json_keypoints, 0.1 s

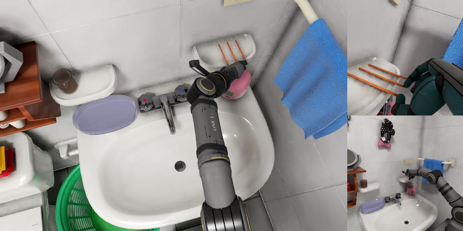R 676 -179 221, 51 -25 -82, 3 -95 31, 7, tips 15 25 91, 15 53 91, 5 37 63. Camera 285 112 966, 36 -9 -93, -27 -96 -1
{"arm": {"points": [615.5, -149.1, 319.5, 676.0, -166.3, 216.4, 676.8, -192.2, 224.8], "thumb": [14.8, 25.1, 90.6], "index": [14.9, 53.3, 91.2], "middle": [5.4, 36.6, 62.7]}}

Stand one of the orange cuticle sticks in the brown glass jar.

{"arm": {"points": [627.0, -151.3, 306.1, 688.3, -167.7, 203.4, 689.2, -193.6, 211.7], "thumb": [14.3, 25.4, 90.5], "index": [14.8, 53.5, 91.3], "middle": [5.5, 36.6, 63.1]}}
